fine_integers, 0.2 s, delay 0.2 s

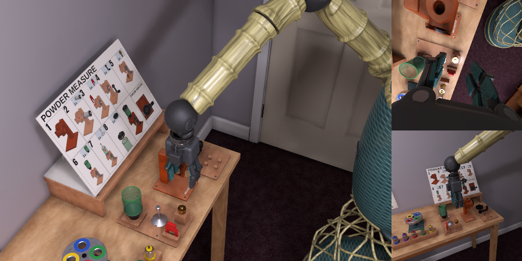R 688 259 190, -1 -1 -100, -98 20 1, 56. Base. Camera 414 1183 1320, 18 -69 -70, -97 -25 0
68758,25872,18978,19796,-24233,-27,5598,0,0,0

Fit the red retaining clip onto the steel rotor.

69894,32666,13096,19843,-24296,-56,5598,-16,0,5
